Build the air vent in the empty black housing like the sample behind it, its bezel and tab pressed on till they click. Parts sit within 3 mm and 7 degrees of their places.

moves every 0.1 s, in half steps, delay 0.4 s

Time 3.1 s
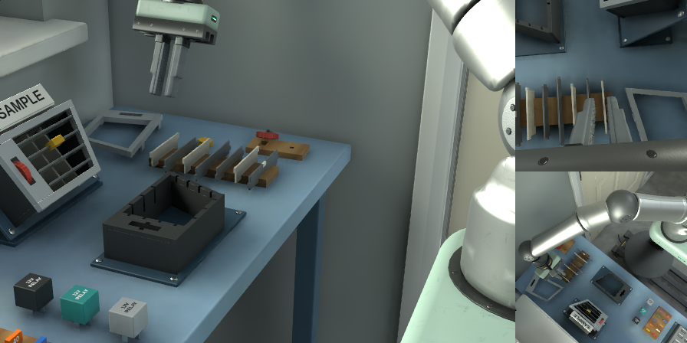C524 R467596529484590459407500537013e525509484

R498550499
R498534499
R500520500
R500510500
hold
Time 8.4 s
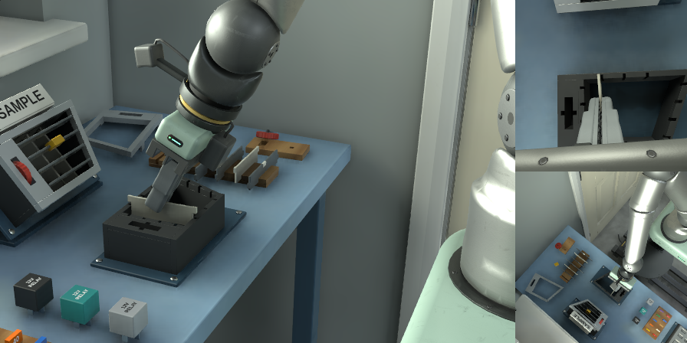C524 R471607466458590512536504593002e549482468

hold
R501502502
hold
hold
R501500502
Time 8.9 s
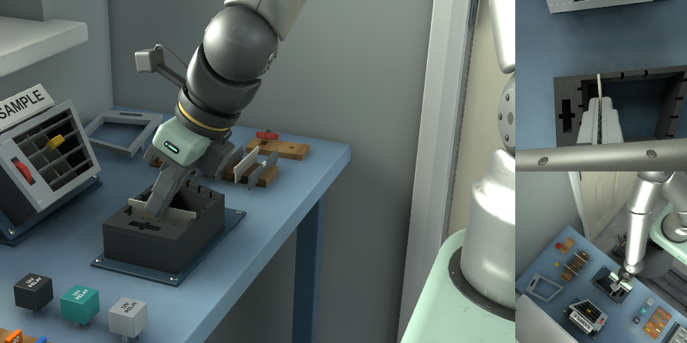C524 R471608466458590514538504593002e548483470

hold
R501504502
R500506500
R500510500
R500512500502500499500
R500510500
R500510500502500499500
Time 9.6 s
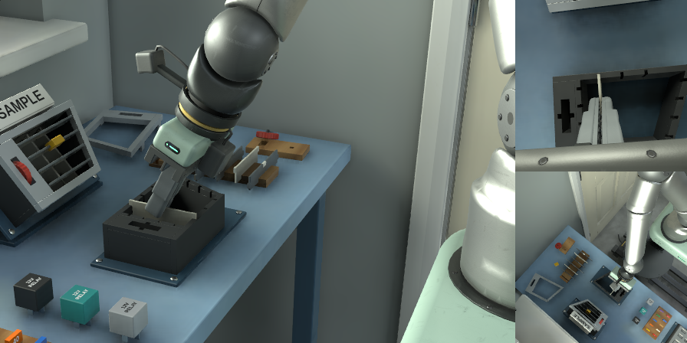C524 R471609466458590513538504593002e549483470

R500512500504500499500
R500512500504500499500
R500510500502500499500
hold
hold
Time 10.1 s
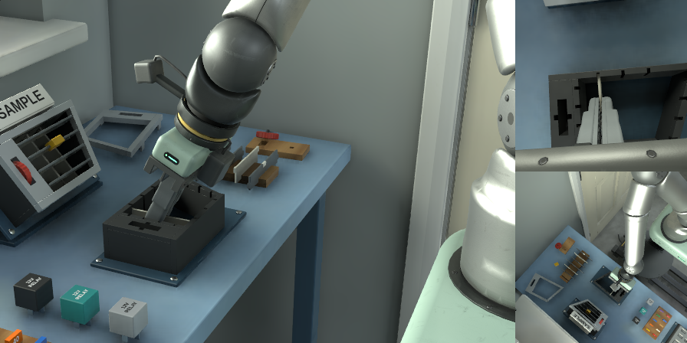C524 R471612466459590515538502593002e547487474

R500500500500500500511
hold
hold
hold
hold
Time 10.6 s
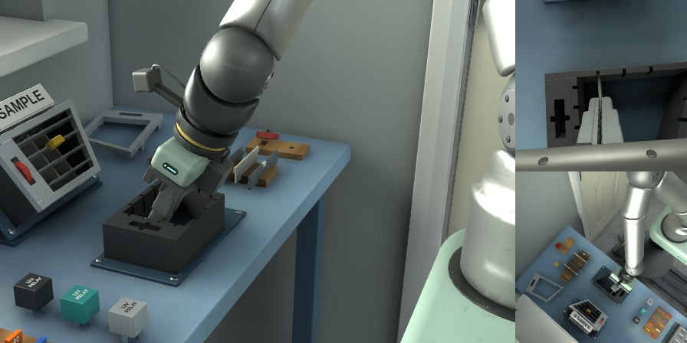C524 R471613466459590517538500593002e546488475

R500488500
R500474500
R501454498e514452446
R502438501e517438417
R502432501e517436401
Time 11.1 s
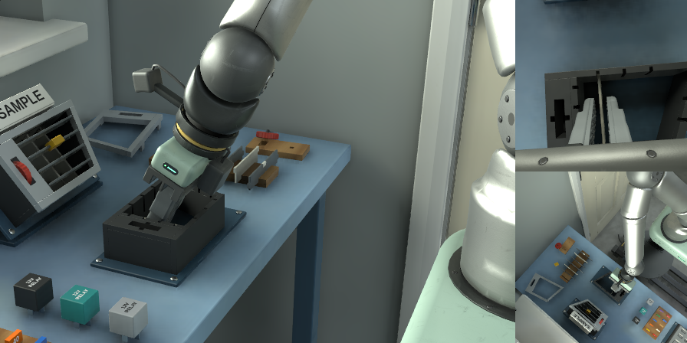C524 R471612466459590517538500593013e546487474

R498434499e523450415
R498450499e525472451
R500468500e520488481
R499486502e512496495
hold
